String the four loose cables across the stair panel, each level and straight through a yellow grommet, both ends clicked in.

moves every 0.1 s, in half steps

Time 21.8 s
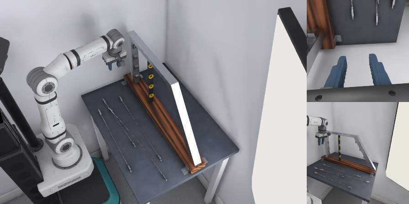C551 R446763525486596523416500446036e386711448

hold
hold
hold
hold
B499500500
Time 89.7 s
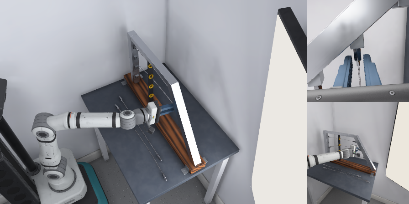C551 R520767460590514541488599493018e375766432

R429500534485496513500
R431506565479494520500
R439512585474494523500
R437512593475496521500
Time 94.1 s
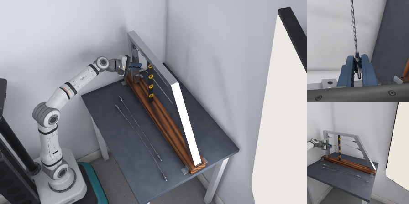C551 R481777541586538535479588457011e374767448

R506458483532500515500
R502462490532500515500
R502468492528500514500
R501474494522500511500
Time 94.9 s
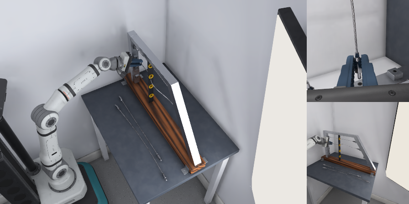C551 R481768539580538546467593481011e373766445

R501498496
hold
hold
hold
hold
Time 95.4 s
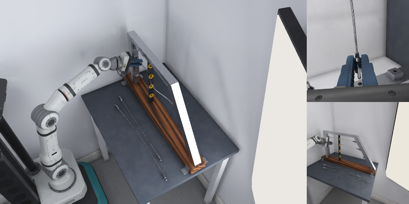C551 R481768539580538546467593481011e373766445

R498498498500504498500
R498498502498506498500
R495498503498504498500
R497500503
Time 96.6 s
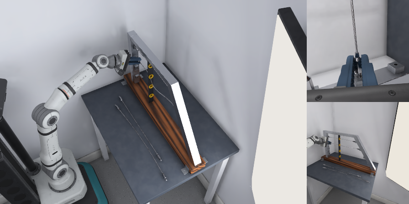C551 R479768543582537544468593482011e373766447

hold
hold
hold
R497500505
R494502511
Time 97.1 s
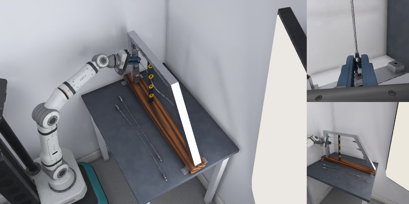C551 R479768543582537544468593481011e374767447

R490502516502498500500
R489502520
R487502524
R487502524
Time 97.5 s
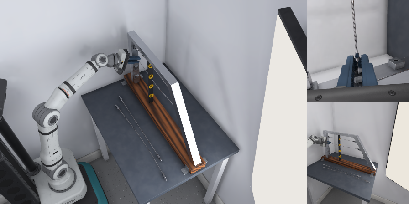C551 R478768544582537544468593482011e374767448

hold
R489502520
R493502513
R497502505500498500500
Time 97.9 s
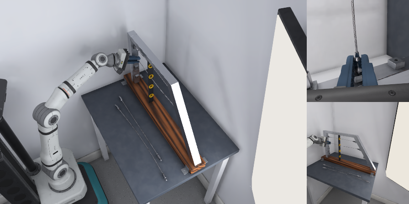C551 R478768545582537543468593482011e374767448

R497502503
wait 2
R500502500
hold
R500502498
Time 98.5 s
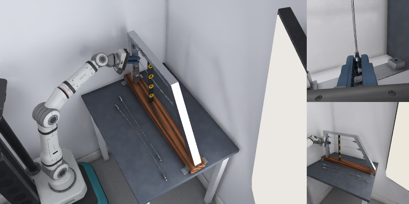C551 R478768545582537543468593482011e374767448

hold
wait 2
R500500498500500500510
R500500498500500500507
hold
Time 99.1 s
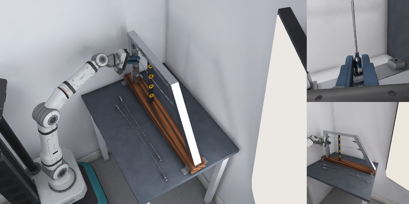C551 R478768544582536544468593482018e374767448

hold
R491496496
R474488486
R457490474499498506518
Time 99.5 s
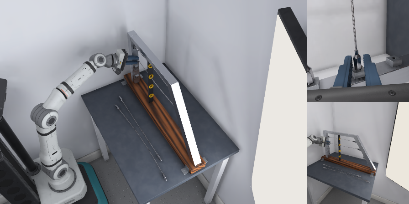C551 R475767543582537544468593482018e372766446

R446506466494496517500
R452530465490496528500
R465550472488496534500
R476562476488494538500
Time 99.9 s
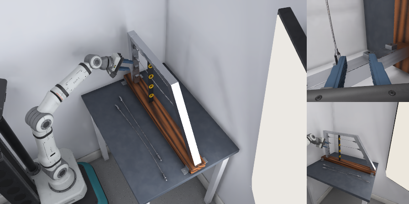C551 R466774536572554543451584475036e368765441

R480566477487494540500
R480564477487494540500
R482564480487494540500
R480564479489494541500
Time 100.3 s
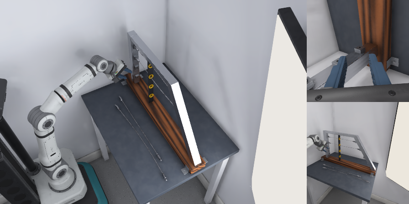C551 R462787532551575541432565466036e370766442

R480564477489494541500
R479562475487494540500
R478562477487494540500
R478562479487494540500
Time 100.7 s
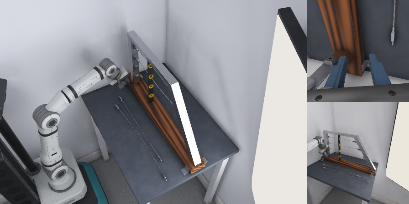C551 R458800528526590536418540459036e375766445

R478560477487494540500
R478558477487494540500
R479558475487494540500
R480554477488496536500
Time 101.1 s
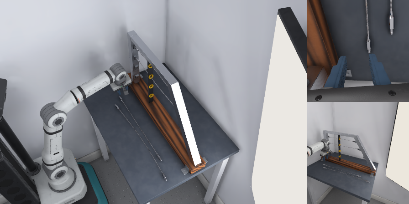C551 R453812523499596528413513453036e382768448

R483544482489496530500
R488530487493496521500
hold
hold
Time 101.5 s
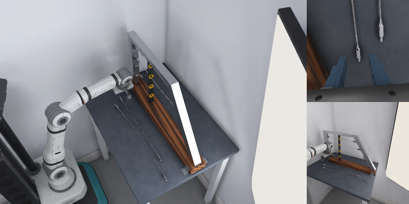C551 R451817521486596524413500451036e386770451

R498498502500500500500
hold
R503506495495500497478
R510518482485500493500
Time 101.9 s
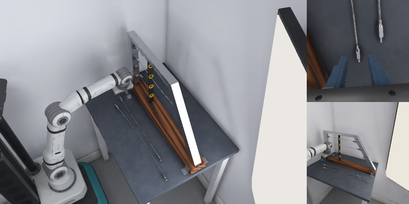C551 R452818520488597522413500451029e386770451

R516530473476498487500
R520538465471498483500
R519540467473498484500
R513536476480500487500
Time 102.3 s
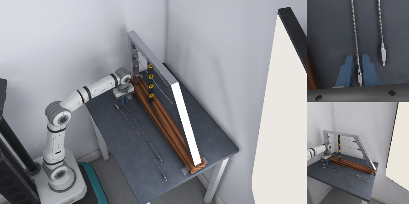C551 R455826514497600504414500450014e386770452

R509530486487500493500
R504526493495500497500
R503520497
hold
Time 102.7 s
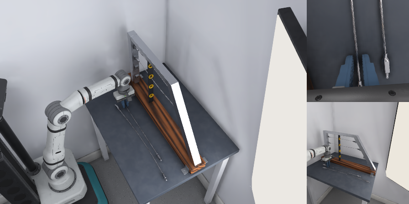C551 R456831512500600500414500450014e386770453

hold
hold
R500500500500500500486
hold
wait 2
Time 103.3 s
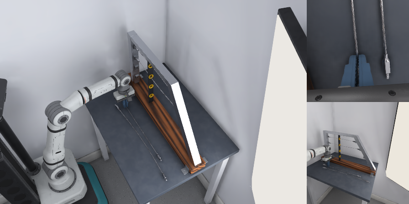C551 R456831512500600500414500450003e386770453

hold
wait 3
R496480499
R497460497500500498500
R503440495504500493500
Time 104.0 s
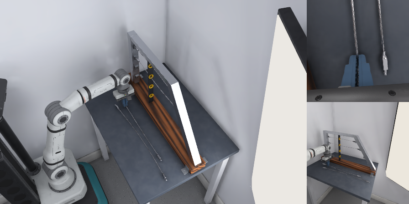C551 R456827512500600500414500450003e385770452

R514434493507500485500
R526432491513500478500
R535438491517500471500
R543446491517500467500
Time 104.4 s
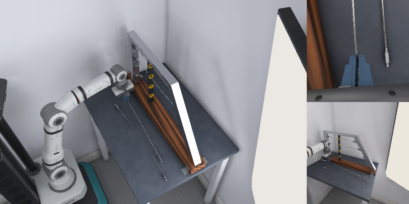C551 R461814511514599508415516451003e381768448

R543452491519500467500
R547458492519500467500
R545458489519502467500
R545458491518502465500
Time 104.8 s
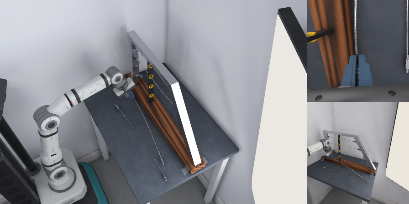C551 R470805509536591521421541455003e375766442

R545456491518500465500
R545458491519500467500
R545458491519500467500
R543456491519500467500
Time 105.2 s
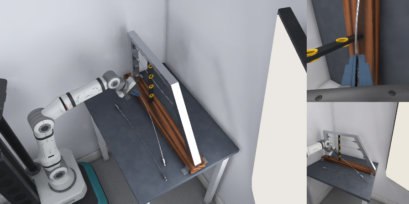C551 R479796507556577531433564462003e370765437

R543454491519500467500
R543454489519502467500
R541456489517502467500
R535460491515500470500
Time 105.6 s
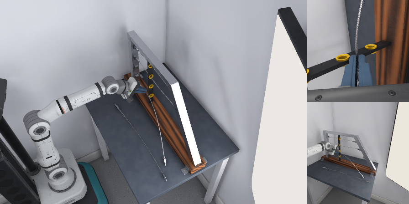C551 R487787505571558540450582472003e366765435

R526468491513500476500
R515482495
hold
hold
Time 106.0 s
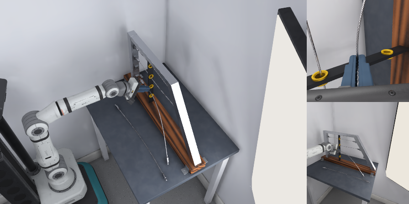C551 R491783504577547543459588477003e365765434

hold
R510500484
R522500464500502498500
R535500442
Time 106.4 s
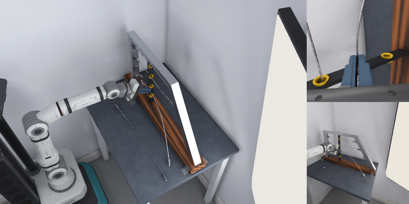C551 R493783500577547543459588477003e365765434

R542502431502502500500
R550504431502502500500
R553510444
R551516474500502500500
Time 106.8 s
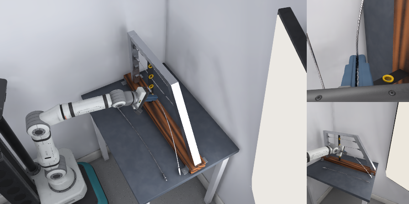C551 R502784488578547542459588478003e369765434

R542522503500502500500
R522516523
R502508527
R488500528
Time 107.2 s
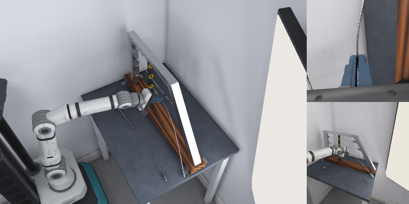C551 R508787490578547542458588479003e374766436

R486500526
R484500525
R487500524
R487500522
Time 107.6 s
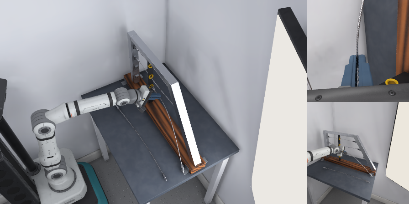C551 R505787495578547542458588479003e373765436

R490498518
R494498511
R497498505
hold
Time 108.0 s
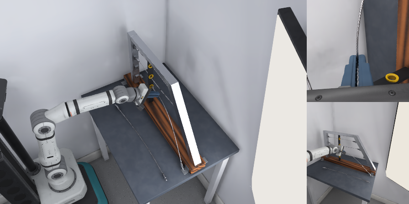C551 R504787498578547542458588479003e373765437

hold
R490500516
R481500531
R475500538497508497500
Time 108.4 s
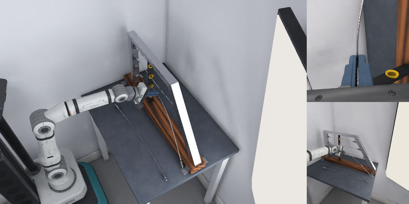C551 R502787501578547542458588479003e372765437

R477500530495518497500
R481498520491528496500
R486496507491534494500
R489496502490538492500
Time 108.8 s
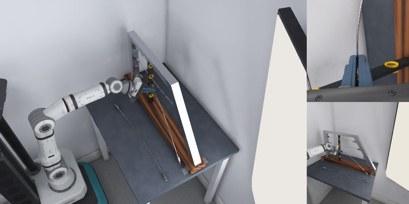C551 R498787505585546525457588481003e371765438

R490494500490538492500
R492494500492534492500
R492494500493528494500
R494496499495516497500
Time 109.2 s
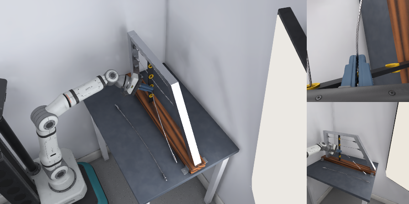C551 R496786505590543502458590486003e374766443

hold
hold
R500502500500500500500
hold
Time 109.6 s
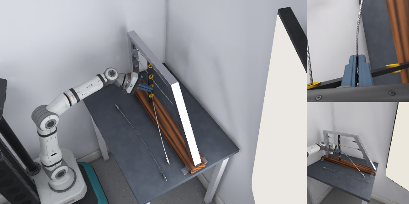C551 R496786505591542499458590486003e374766443

hold
hold
R500500500500500500520
hold
hold
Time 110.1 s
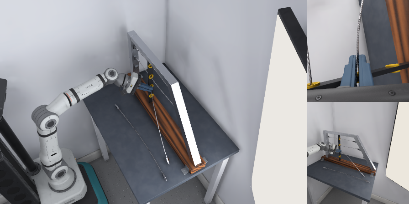C551 R496786505591542499458590486008e374766443

hold
R500498500
hold
R496498499
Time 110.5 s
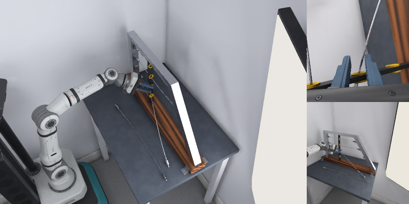C551 R496786505591542499458590486023e374766443

R478496499
R460492495500500500518
R457496470501496506500
R472508439501494513500
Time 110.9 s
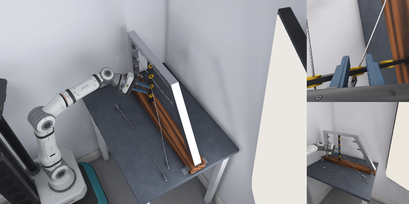C551 R490786503590544500457589486030e370765440

R495518409502492519500
R514526397499490522500
R525530387501488525500
R523530386501488525500
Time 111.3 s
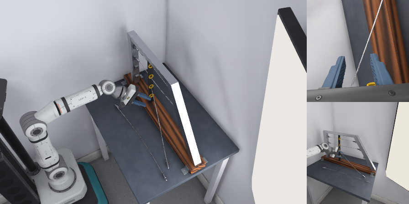C551 R491790483583556506446582483041e363765433

R523530386501488525500
R522530388499488524500
R524530389499488524500
R522530390501488525500
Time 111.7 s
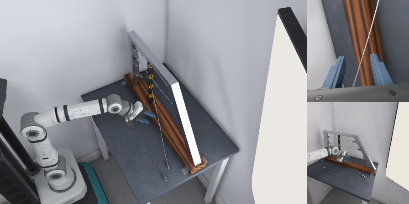C551 R495796460571569513434572478041e364765432

R522530388501488525500
R522530388501488525500
R522530388499488524500
R522530388499488524500
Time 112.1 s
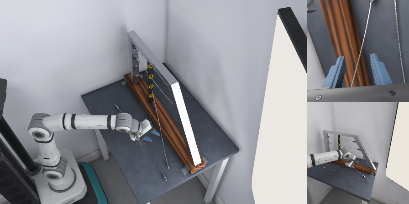C551 R500803437557580519425560472041e374765431

R520526392499490522500
R520526400500490520500
R515520423501492516500
R510514447499494512500
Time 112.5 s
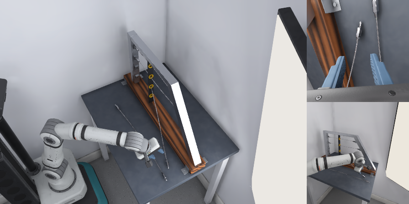C551 R504808417543587523419549467041e389769425

R504506474
R502502490
hold
hold
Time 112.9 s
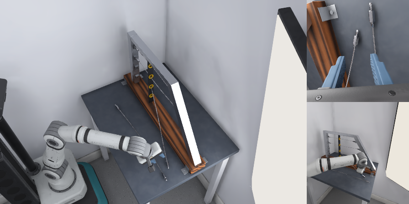C551 R504808414541588523418547466041e391770424

R509510504494506509486
R519522508490510518500
R528534514486514528500
R528534514483516531500
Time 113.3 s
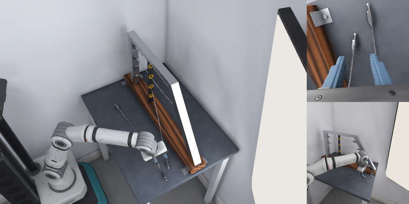C551 R508813416529595514411532469035e399772424

R530536515483516533500
R528536514483516531500
R524538513486514528500
R520538511487512524500
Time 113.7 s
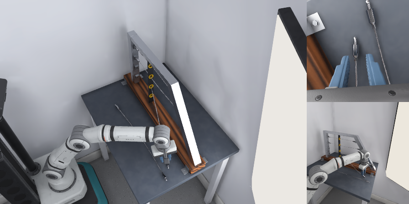C551 R513820419509600501403509477027e416781426

R515540505490508516500
R509538504
R502534500500502502500
R500530500
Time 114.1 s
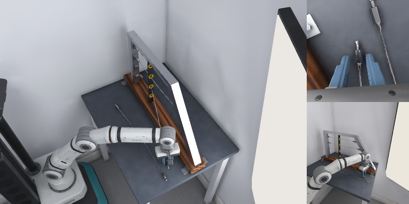C551 R515828419504600498402503480027e422785428

R500520500
R500506500
hold
R500498500500500500474
hold
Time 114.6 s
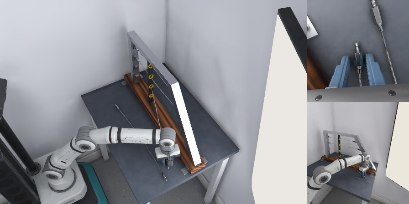C551 R515830419504600498402503480027e421785428

R500500500
hold
hold
hold
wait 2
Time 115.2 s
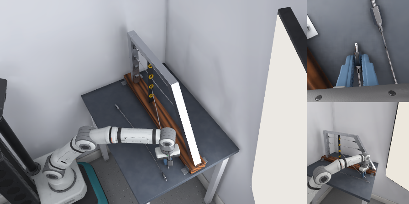C551 R515830419504600498402503480012e421785428

R500488500503502488500
R502474500503504476500
R501458504507508467500
R506458510510508465500
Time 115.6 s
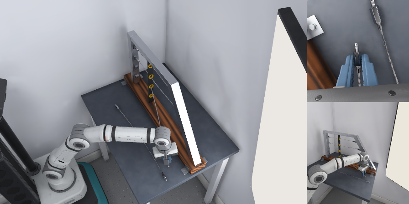C551 R515826420517599500403517483012e414779428

R509458516514508464500
R511460523516508463500
R514464530518506463500
R517466536520506465500
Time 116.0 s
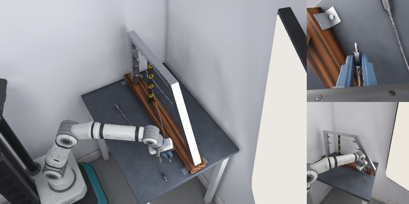C551 R518817424542590508410543491012e401773428

R520470541523504468500
R519470545525504469500
R520470547526502467500
R521468552526502467500
